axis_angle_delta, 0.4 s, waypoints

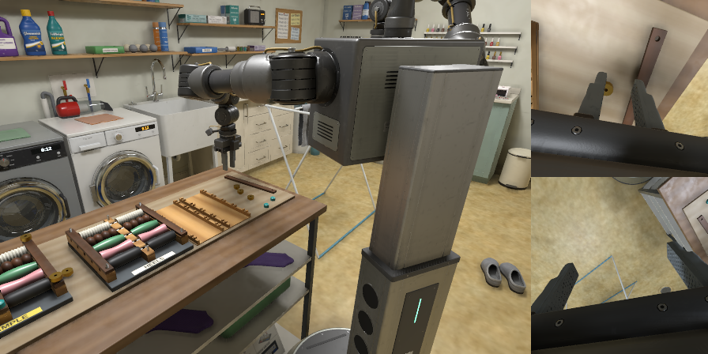R 339 -187 453, 0 0 -100, 0 100 0, 110. L 586 279 96, 0 0 -100, 53 -85 0, 32. Base. Camera -610 589 582, 85 -34 -40, -36 -93 1

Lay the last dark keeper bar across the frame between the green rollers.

right position: 0.0 0.0 0.0
left position: 2.2 -3.7 -2.2; rotation: 0.11 -0.60 0.79 1.1
base: 0.0 0.0 0.0
